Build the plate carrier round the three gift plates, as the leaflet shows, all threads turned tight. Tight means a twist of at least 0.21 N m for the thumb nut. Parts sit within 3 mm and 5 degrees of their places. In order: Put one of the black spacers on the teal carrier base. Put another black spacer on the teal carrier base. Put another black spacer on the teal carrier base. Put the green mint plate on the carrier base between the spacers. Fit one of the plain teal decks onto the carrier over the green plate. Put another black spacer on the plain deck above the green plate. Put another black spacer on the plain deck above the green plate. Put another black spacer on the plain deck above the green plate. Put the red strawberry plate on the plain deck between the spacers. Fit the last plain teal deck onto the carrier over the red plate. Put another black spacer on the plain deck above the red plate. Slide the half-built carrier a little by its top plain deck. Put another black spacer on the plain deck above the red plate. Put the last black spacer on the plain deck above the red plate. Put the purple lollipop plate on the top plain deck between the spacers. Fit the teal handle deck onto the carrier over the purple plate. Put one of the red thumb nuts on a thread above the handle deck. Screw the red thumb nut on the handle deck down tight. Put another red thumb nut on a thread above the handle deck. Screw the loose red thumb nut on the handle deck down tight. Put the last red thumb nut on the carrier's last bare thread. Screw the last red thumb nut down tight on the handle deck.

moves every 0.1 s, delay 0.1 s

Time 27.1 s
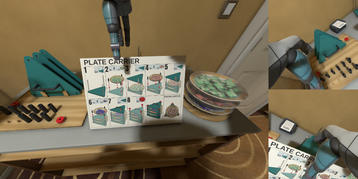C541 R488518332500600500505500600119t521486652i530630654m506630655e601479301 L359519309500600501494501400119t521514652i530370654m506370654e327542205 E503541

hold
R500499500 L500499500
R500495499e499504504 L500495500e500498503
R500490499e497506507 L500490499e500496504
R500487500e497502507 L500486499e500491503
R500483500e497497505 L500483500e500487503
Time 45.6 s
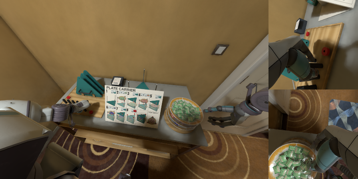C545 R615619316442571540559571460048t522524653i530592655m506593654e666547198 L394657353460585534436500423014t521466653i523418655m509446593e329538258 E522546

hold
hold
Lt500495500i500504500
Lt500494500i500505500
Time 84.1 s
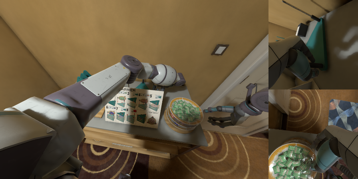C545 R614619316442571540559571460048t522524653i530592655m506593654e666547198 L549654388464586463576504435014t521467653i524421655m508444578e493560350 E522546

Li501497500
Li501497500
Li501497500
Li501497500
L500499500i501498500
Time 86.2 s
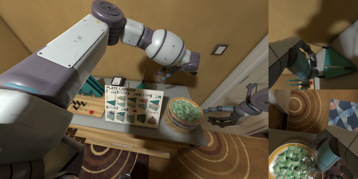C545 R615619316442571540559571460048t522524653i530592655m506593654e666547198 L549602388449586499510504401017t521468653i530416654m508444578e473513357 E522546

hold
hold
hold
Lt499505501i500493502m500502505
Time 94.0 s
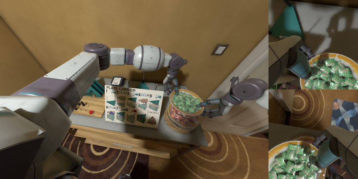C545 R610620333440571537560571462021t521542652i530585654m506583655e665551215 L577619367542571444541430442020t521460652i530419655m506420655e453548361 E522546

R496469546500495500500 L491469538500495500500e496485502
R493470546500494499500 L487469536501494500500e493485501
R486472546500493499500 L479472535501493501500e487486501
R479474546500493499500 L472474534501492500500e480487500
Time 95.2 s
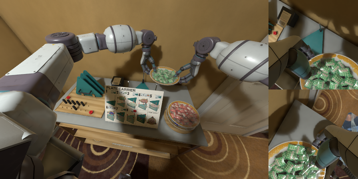C545 R577598384430570513569571486021t521543652i530585654m506583655e643546273 L535596404560571462559429460020t521459652i530419655m506420655e420535358 E522546

R453500528500490499500 L449500511500490501500e460499487
R453502528500490499500 L449501511500491501500e462500486
R453503529500491500500 L449503511500491501500e464501485
R455508527501492500500t502507498m501493497 L452508510500491500500t502491498m501507497e467503485
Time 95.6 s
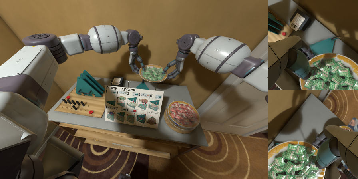C546 R558599396429570502570571496021t521543652i530585654m506583655e628545289 L513597409564571471564430470019t521459652i530419655m506420655e402535352 E522546

R463523522501493499500 L461524508500493500500e474508487
R473537515500495499500 L473538505500495501500
R486547508e484520509 L487546502
R496552503e492522502 L497550500501499501500
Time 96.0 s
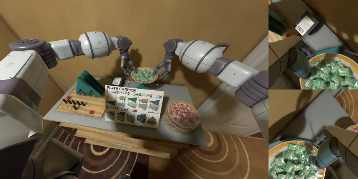C545 R544610404429570495570571503021t522543652i530585654m506583654e614550301 L498608413567571477567429476019t522459652i530419655m506420654e391539347 E522546

R500552500501500499500e495524499 L501552499
R500551499e494524498 L501551498
R499551498e492525498 L500551498
R499549499e491523498 L500549499
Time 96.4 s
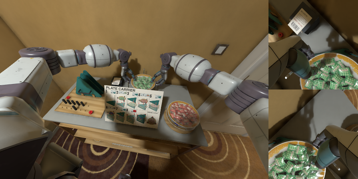C545 R543633405429570495570571504021t521542652i530585654m506583654e610560301 L497631413567571478567429476019t522459653i530419655m506420654e391547347 E522546

R499542499e492519499 L500543499
R499534499e493516500 L501535499
R500522499e495510500 L501522499
R500513499 L501512499
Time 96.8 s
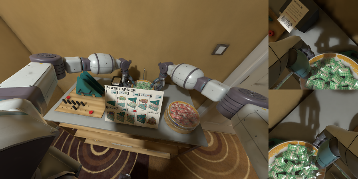C546 R543649404429570495570571503021t521542652i530585654m506583654e606569300 L497648413567571478567429476019t522459653i530419655m506420654e394554347 E522546

L501505498
R499504498
L501502499
hold
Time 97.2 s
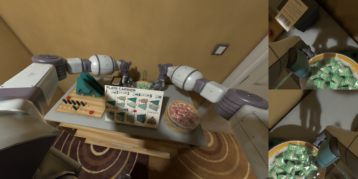C545 R543652405429570496570571504022t521542652i530585654m506583654e606570301 L497650413567571478567429476019t522459653i530419655m506420654e395556347 E522546

hold
hold
R498501499499500499500 L500502499499500500500
R497504499497500499500 L499505500497500500500
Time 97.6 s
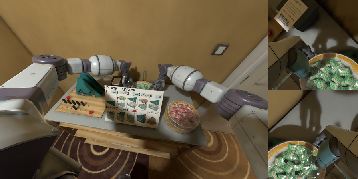C546 R543652404429570496570571503021t521542652i530585654m506583654e606571301 L497650413567571478567429476019t522459653i530419655m506420654e395556347 E522546

R497507500497500499500 L498508500
R498507501498500499500t502506499m500493497 L499508501498500500500
R499505500 L500506500
R499503499 L501503499
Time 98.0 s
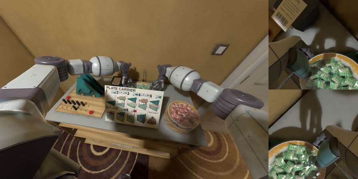C546 R542655404429571493571571501021t522542652i530585654m506583654e603572302 L497654413568569475566428479019t522459653i530419655m506420654e397558347 E522546

hold
L501500499
hold
hold
Rt501505499i499494499m500494498 Lt501494499i500508498m500505498
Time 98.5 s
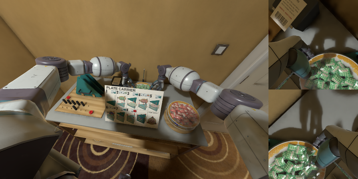C545 R542655404429571493571571501021t522542652i530585654m506583654e602572302 L497654413568569476566428479019t521459653i530419655m506420654e397558348 E522546

Rt500502500i500498500m500498500 Lt500498499i500503499m500502499
Rt500499500i500501500m500501500 Lt500501500i500499500m500499500
hold
R500500500t500499500i500501500 Lt500501500i500499500m500499500
Rt500498500m500501500 Lt500502500
Rt500496501i500503500m500503500 Lt500504501i500498500m500497500
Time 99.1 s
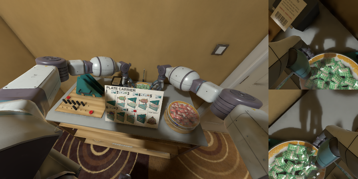C545 R542655405430571493571570501024t521541652i530587654m506584655e602572302 L497654413568570476566428479023t521460652i530417655m506418655e397558348 E522546

Rt500488501i500507500m500507500 Lt500510501i500494500m500493500
Rt500483501 Lt500515501i500491500m500492500
Rm500503500 Lt500514500i500494500
Rt500494500i499500500 Lt500506500i500499500m500498500
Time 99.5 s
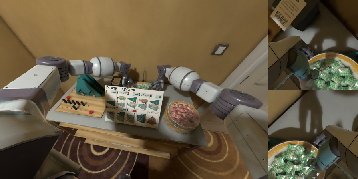C545 R542655404430571493571570501044t521528653i530594654m506591655e602572302 L497654413567570475566428479042t521472653i530409655m506411655e397558348 E522546

Rt500499500i500498500m500499500 Lt500500499
Rt500501500 L499500500t500498500
R504500499i500498500 L496500501
R509500499i500498500 L491500502
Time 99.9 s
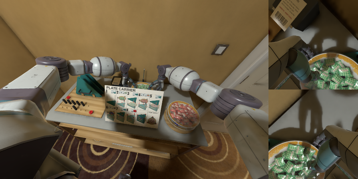C545 R542655405430571493571570501046t521525653i530592654m506590655e602572302 L497654413567570476566428479045t521475653i530410655m506409655e397558348 E522546

R516498498 L485498502
R519495497 L481495503
R517483497 L484483503e488489496
R511471498 L489471501e488484497
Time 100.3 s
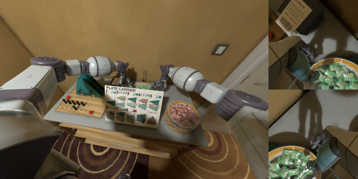C545 R549654403430571493571570501045t521525653i530591654m506590655e606572300 L490653414567570476567428479044t521474653i530410655m506409655e393558346 E522546

R508465499e511480499 L492465501e489484496
R505470498e508482500 L494470500e492487497
R504478500 L496478501
R502487500 L499487501
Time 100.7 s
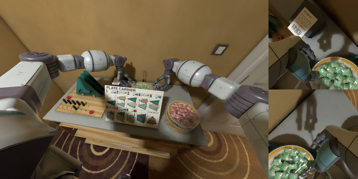C545 R553640403430571494571570501045t521525653i530591654m506590655e611565300 L487639415568570476567428479044t521474653i530410655m506409655e389551345 E522546

L500494501
R500497501
hold
hold
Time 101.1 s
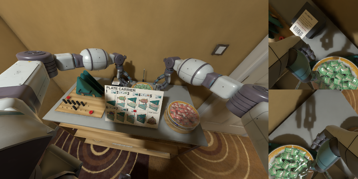C546 R553638403430571493571570501045t521525653i530591654m506590655e612563299 L486637415567570476567428479044t521474653i530410655m506409655e388550344 E522546

R502495500500501501500t500503500i500497500m500496500 L496497500501503501500t500497500i500505500m500504500
R505491500500503502500t500504500i500496500m500495500 L491493501502506502500t500493500i500508500m500508500
R510484500499507504500t500504500i500496500m500495500 L483488502504510504500t500490500m500510500
R513478499499509505500t500504500i500496500 L476485503506513505500t500491500i500507500m500506500
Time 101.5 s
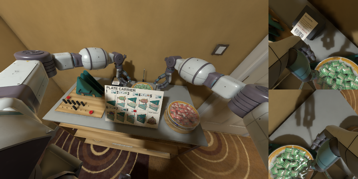C546 R554635403428570496570572499038t521528653i530587654m506586655e613562298 L484635415564572473566430473034t521470653i530416655m506415655e387549344 E522546

R515474499500510506500i500498500 L473484503506515506500t500496500i500505500m500505500
R513475499500510506500t500499500 L473483502506516506500t500497500
R511482499499507505500t500501500 L472485502506516506500t500498499i500504499m500503499
R506489500499504503500t500505499i500497499m500498499 L472486503507516506500t500499500i500501500m500501500e485489490
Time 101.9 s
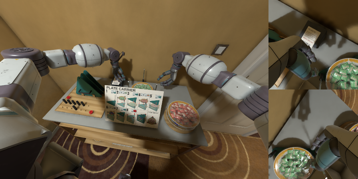C545 R560624404423563506563577488034t521530653i530585654m506584655e620561294 L471628416551580467564440452021t522463653i530422655m506421655e381545341 E522546

R502495501t500501500i500499500m499500500 L471487503507516506500e485489490
Rm500501500 L471487503506516506500i500499500e484491489
Rt500499501e502498500 L470489502506516506500e484494488
R500499500 L471489502506516505500e483494486
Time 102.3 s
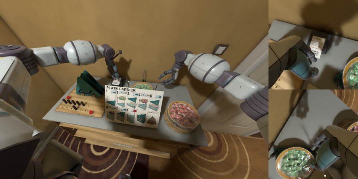C545 R561623403422562508561578486032t521532653i530584654m506584654e621560293 L458623417534587465554451432020t522463653i530422655m506422655e375541336 E522546

L471488502506516505500t500499500
Rm500499500 L470492501506515506500
L469495501507515506500
L469493502507516506500
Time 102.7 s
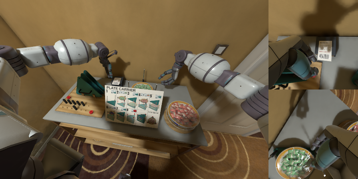C545 R561623404422562508561578486032t521532654i530584654m506584654e621559294 L444619418518593467540462416020t522462653i530422655m506422655e367539330 E522546

L469493502506516506500
L469495501506516506500
L468496501506515506500
L468497502507515505500
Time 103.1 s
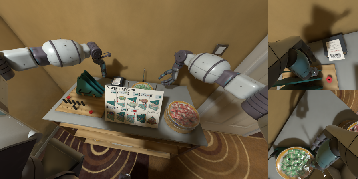C545 R561622404422562508561578486032t521532654i530584654m506584654e621559293 L429617419502597474521474406019t522462653i530422655m506422655e359538322 E522546

R500500500 L467499501507516505500
L466500501506516506500
L466500501506515506500
L469501501506514505500
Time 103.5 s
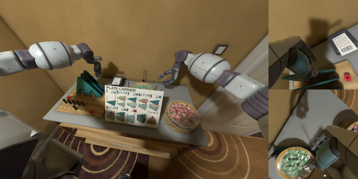C545 R561622404422562508561578486032t521532654i530584654m506584654e621559293 L414616420488598485499485401019t522462653i530422655m506422655e352539313 E522546

L476501500505511503500
L485501500503507502500
L493501500501504501500
L497501501
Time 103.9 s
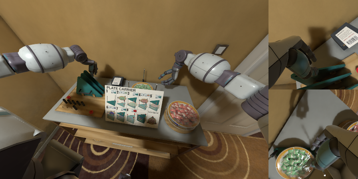C545 R561622404422562508561578486032t521532654i530584654m506584654e621559293 L405616421482598493485490402019t522462653i530422655m506422655e347539306 E522546

hold
hold
hold
L499504498501500500500
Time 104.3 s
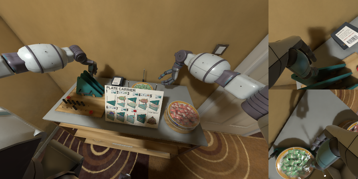C545 R561622404422562508561578486032t521532654i530584654m506584654e621559293 L405617421482598493485490402019t522462653i530422655m506422655e346539305 E522546

L499509498
L498514498
L497516498
L496517498
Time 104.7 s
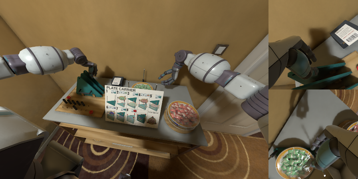C545 R561622404422562508561578486032t521532654i530584654m506584654e621559293 L404621420482598494485491402019t522462653i530422655m506422655e346539305 E522546

L496517499
L498514499
L498511499
hold
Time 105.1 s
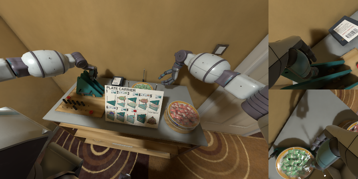C545 R561622404422562508561578486032t521532654i530584654m506584654e621559293 L403628419482598494485491402019t522462653i530422655m506422655e346540305 E522546

L500502500
hold
L500500500
Lt500498500i500502500m500503500
Lt500495500i500505500m500506500
hold
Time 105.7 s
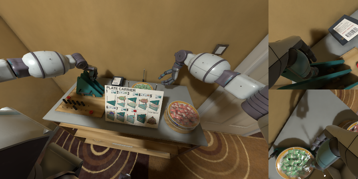C545 R561622404422562508561578486032t521532654i530584654m506584654e621559293 L402629419482598494485491402019t522462653i530423655m506423655e346540305 E522546

Lt500495500i500505500m500506499
Lt500496500i500505500m500506499
Lt500496500i500505500m500505500
Lt499498500i500505500m500505500
